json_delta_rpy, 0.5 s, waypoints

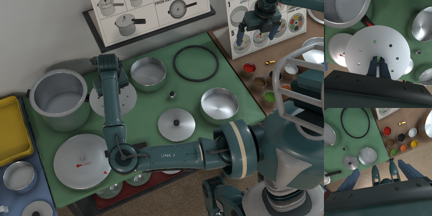R 417 6 365, 0 0 -100, 0 -100 0, 110. L 389 532 226, 7 3 -100, 24 -97 -1, 8. Base. Camera -331 528 1307, 50 -12 -86, -24 -97 0

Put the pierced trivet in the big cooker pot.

{"right": {"position": {"x": -0.2, "y": 0.2, "z": 0.1}}, "left": {"position": {"x": -0.1, "y": 0.2, "z": 0.3}, "grip": 0.11}, "base": {"forward": -4.2, "left": 21.1, "turn_left": -0.4}}
